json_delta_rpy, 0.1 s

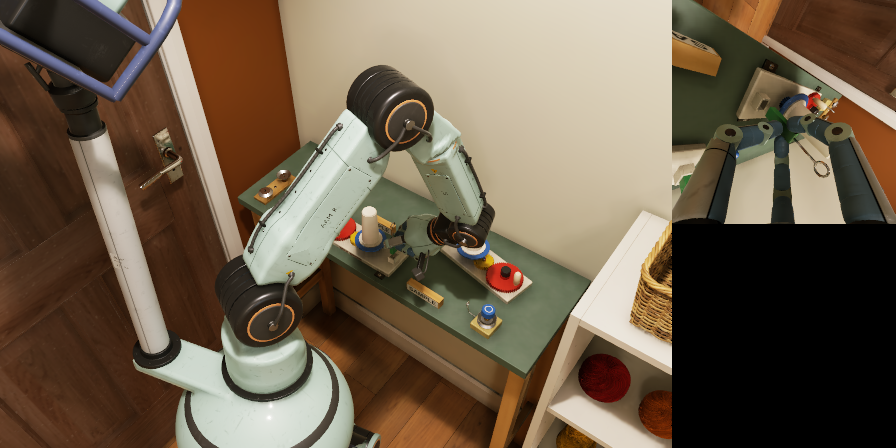R 351 -107 87, 22 67 -71, 20 68 71, 10, tips 0 -10 143, 14 5 144, -14 4 144. Camera -491 -407 1100, 61 32 -73, 39 -92 -8

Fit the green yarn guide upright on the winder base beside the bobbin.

{"arm": {"position": {"x": 0.4, "y": -0.3, "z": -1.0}, "rotation": {"roll": 0.3, "pitch": 0.0, "yaw": -0.3}, "grip": 0.00}}
